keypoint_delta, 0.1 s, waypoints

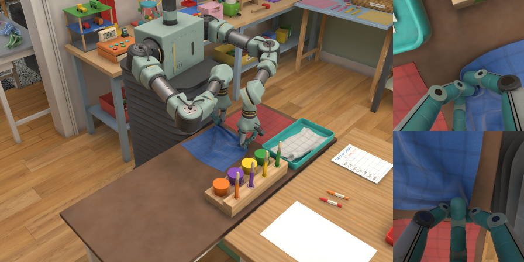R 96 965 1401, 0 100 0, -23 0 97, 9, tips 0 -5 144, 0 9 142, 21 -13 130. L 204 997 1280, 0 100 0, -51 0 -86, 14, tips 0 17 142, -13 9 136, -12 -5 141. Base. Camera 1009, -1 59 81, 100 1 0

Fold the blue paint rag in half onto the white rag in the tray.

R500500500502500492498500508t500515490i485483486m499501500 L500500500508501512493501488t500485495i490503491m518509491 B500500500
